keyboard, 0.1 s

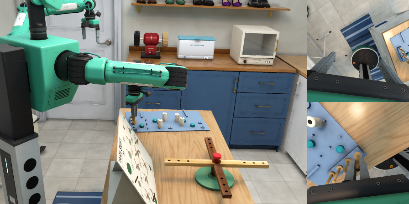R -78 715 1604, 1 100 1, -41 1 -91, 9. L -378 387 2017, 0 100 0, 80 0 -60, 110. Base. Camera 818, 1 37 93, 100 -4 0

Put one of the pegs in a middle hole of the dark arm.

R> d11 r10 s17 x9
